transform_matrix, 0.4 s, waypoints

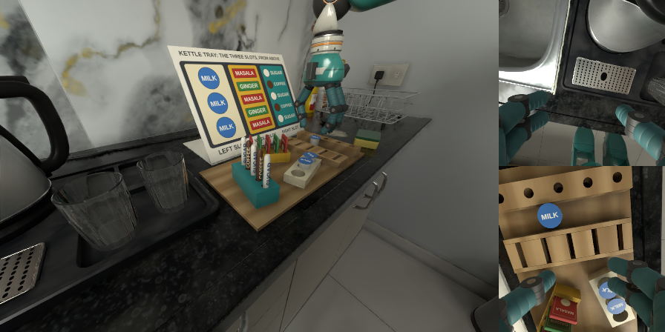R 403 -439 95, -6 0 -100, -99 10 6, 54, tips 0 -36 145, 12 35 147, -12 35 147. L 410 207 219, 1 -1 -100, 19 -98 1, 70, tips 0 44 146, 12 -42 147, -12 -42 147. Base. Head -38 30. Camera 179 -56 213, 68 -53 -50, -62 -79 0
right matrix: -0.095 -0.994 -0.056 0.403 -0.995 0.095 -0.001 -0.439 0.007 0.056 -0.998 0.095; gripper: 0.054; thumb: 0.000 -0.036 0.145; index: 0.012 0.035 0.147; middle: -0.012 0.035 0.147
left matrix: 0.982 0.187 0.014 0.410 0.188 -0.982 -0.006 0.207 0.012 0.008 -1.000 0.219; gripper: 0.070; thumb: 0.000 0.044 0.146; index: 0.012 -0.042 0.147; middle: -0.012 -0.042 0.147
base: 0.000 0.000 0.000
head: -0.663 0.524

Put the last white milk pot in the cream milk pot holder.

right matrix: -0.168 -0.984 -0.053 0.432 -0.986 0.168 0.005 -0.500 0.004 0.053 -0.999 0.077
left thumb: 0.000 0.045 0.146; index: 0.012 -0.043 0.147; middle: -0.012 -0.043 0.147
head: -0.662 0.523
